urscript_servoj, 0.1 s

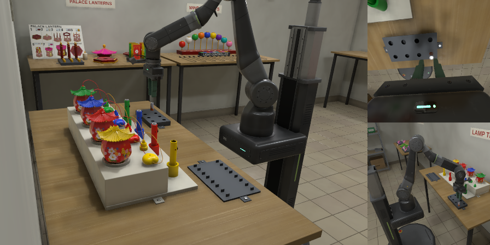R joints 27 30 89 1 61 -26, 442 -267 100, 1 1 -100, -2 -100 -1, 24. Torso joints 365. Base. Camera 977 972 460, -46 -82 -34, -88 48 5
servoj([0.4715, 0.5191, 1.5598, 0.0089, 1.0589, -0.4551])
rq_move(198)
set_torso([0.365])
set_base([0.000, 0.000, 0.0000])

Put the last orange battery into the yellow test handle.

servoj([0.4904, 0.5394, 1.5602, 0.0022, 1.0370, -0.4706])
